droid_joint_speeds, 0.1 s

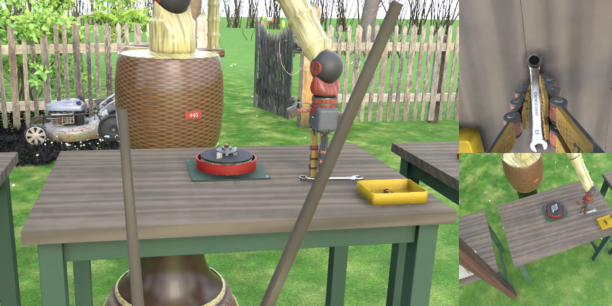R joints -10 53 28 60 0 39 -58, 724 119 20, -1 0 -100, -92 38 0, 12. Torso joints 384. Base. Camera 1823 -777 455, -84 48 -27, 49 87 2

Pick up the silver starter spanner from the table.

[0.01, -0.29, 0.04, 0.19, -0.03, 0.00, -0.03, 1.00, 0.000, 0.000, 0.000, 0.00]
